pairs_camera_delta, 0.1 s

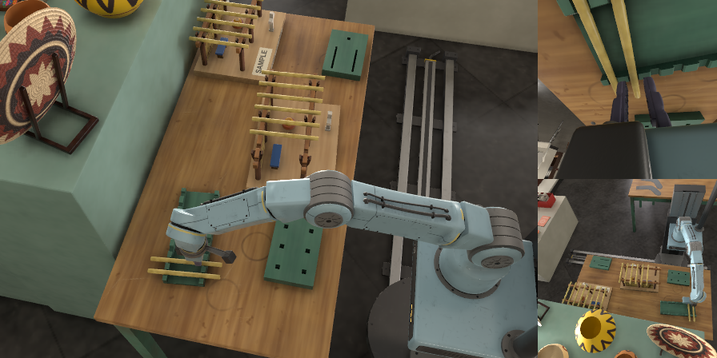R -181 208 1318, 0 53 85, 9 -85 53, 21. Base. Camera 1294, 0 -53 -85

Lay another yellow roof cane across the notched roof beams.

position x=+0 y=+2 z=+3 rotation rx=-0.1 ry=-0.1 rz=+0.1
